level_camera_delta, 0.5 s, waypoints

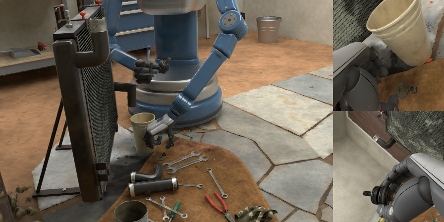R -56 456 1519, 73 -8 -68, -67 -24 -70, 44, tips 21 34 176, 34 99 177, 9 98 177, -14 61 79, -31 59 72. L -85 870 1523, 0 100 0, 100 0 -6, 36, tips 21 -27 164, 22 -106 165, 9 -62 106, -14 -57 94, -31 -56 85. Camera 942, -2 40 91, 100 6 0

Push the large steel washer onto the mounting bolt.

R500500500500500500485t506540487i497477493m500482494r500500499l501500501 L500519501500500500497t501497493i501503494m500500500l500500500
